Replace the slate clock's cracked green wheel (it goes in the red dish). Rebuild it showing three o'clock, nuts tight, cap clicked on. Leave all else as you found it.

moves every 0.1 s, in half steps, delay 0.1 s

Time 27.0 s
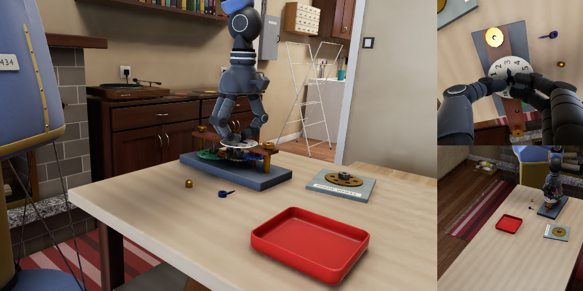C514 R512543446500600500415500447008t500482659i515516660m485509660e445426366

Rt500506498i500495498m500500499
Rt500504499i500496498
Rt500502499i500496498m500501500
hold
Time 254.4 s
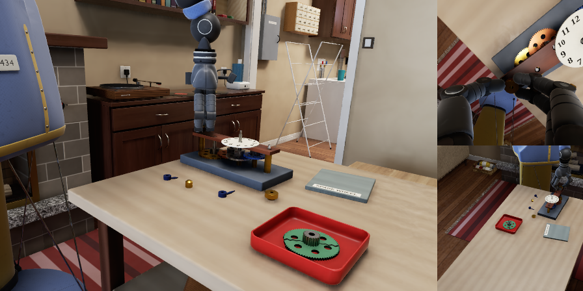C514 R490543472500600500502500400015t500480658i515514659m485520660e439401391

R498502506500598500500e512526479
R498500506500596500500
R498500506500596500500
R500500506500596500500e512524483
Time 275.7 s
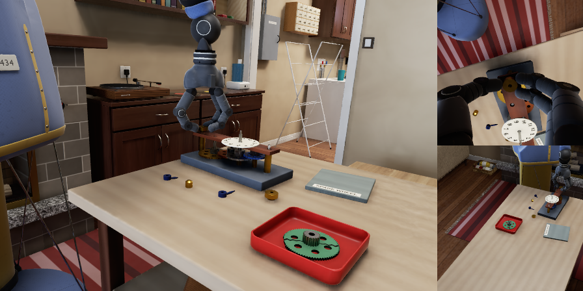C514 R489544472499600500587500550022t500475659i515519659m485520660e450427376

R499500502501406498500t500501500i500502500m500501500e488472509
R500502500499404497500i500502500m500501500
R499500502498406499500i500502500m500501500
R499500504500412500500m500501500
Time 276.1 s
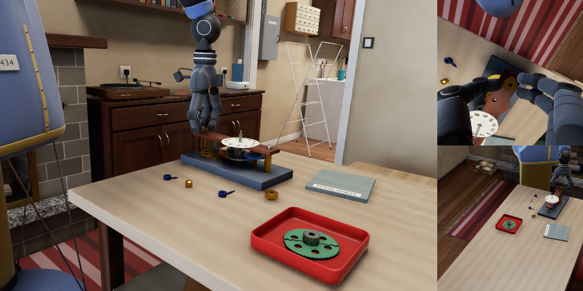C514 R490544471500600500522500598026t500474658i515522660m485523660e448421378

R501500503500416500500i500501500
R500500500498414499500
R499502504498408499500
R500500506500404500500
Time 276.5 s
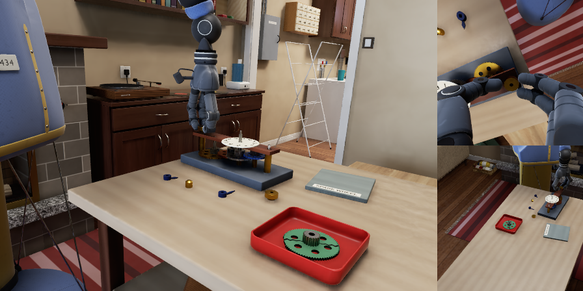C514 R490544471500600500456500590027t500474658i515523660m485524660e446417380

R501500504500406500500e490476511
R499500502500406500500
R499500504498404499500e488472517
R499502504499404497500
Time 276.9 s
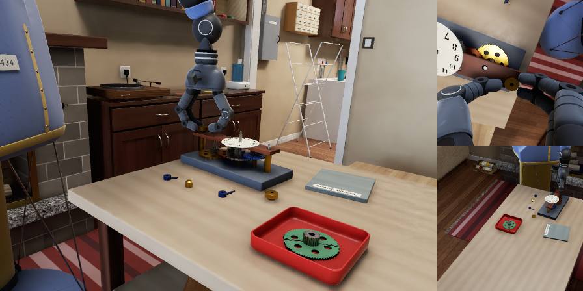C514 R490544472499600500407500537027t500475658i515524660m485524660e445413383

R499500504500406500500e486470516
R499500504500406500500
R499500504501406498500e485470518
R497502503500406500500
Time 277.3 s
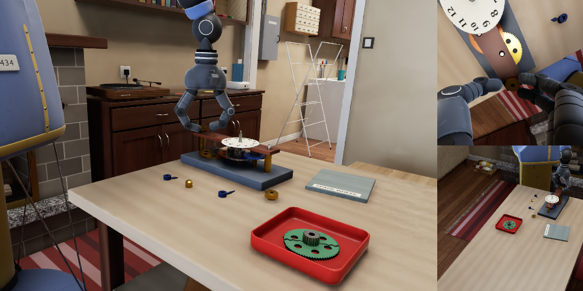C514 R490544472500600500406500465027t500475658i515524660m485524660e442407387

R497500503498406499500
R497502503500404500500e484472520
R497500503500404500500
R497500503501406498500
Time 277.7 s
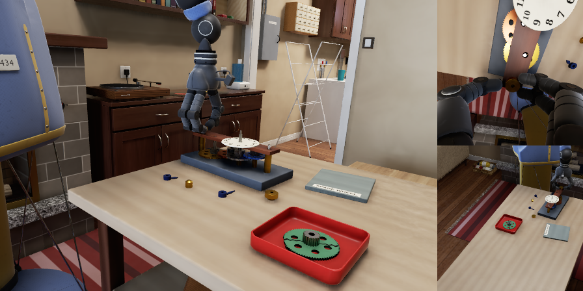C514 R490544472500600500455500411027t500475658i515524660m485524660e439400393

R497500503501428498500
R499500502500466500500
R499502502
hold
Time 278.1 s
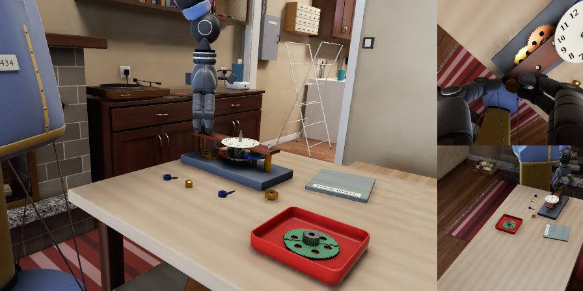C514 R490544473500600500505500400027t500475658i515524660m485524660e437397395

hold
hold
hold
R499502502
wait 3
R498500499t500505500i500495500m500495500e495492502
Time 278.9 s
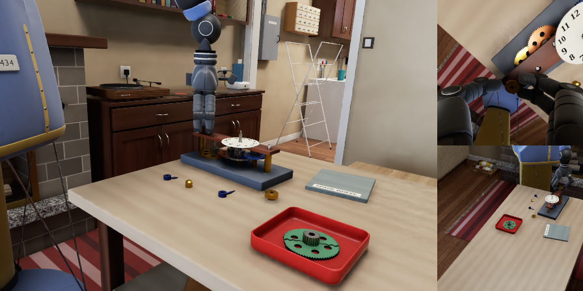C514 R490544473500600501504501400027t500475658i515524660m485524660e437397395

R499500497e495492502
Rt500505500m500495500e498498499
Rt500498500i500495500m500501500
Rm500501500
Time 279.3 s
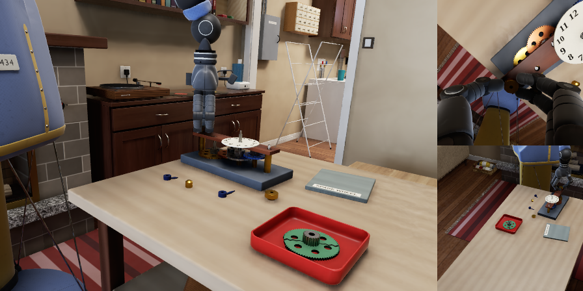C514 R490544472500600500504500400019t500478659i515520660m485520660e437396396

R497502501498504499500i500495501
R497502501500522500500i500495500
R499502502500544500500t500501500i500500499m500499500
R499502502500570500500t500504499i500500499m500498499
